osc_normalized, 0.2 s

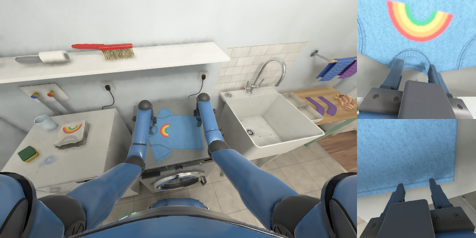R 653 -149 40, 0 0 -100, 100 -1 0, 58. L 591 190 38, 0 0 -100, -100 1 0, 58. Base. Camera 107 0 740, 63 0 -77, 0 -100 0

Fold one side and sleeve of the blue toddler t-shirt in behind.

[0.021, 0.001, -0.012, 0.000, 0.000, 0.000, -0.23, 0.079, -0.006, -0.014, 0.000, 0.000, 0.000, -0.23, 0.000, 0.000, 0.000]
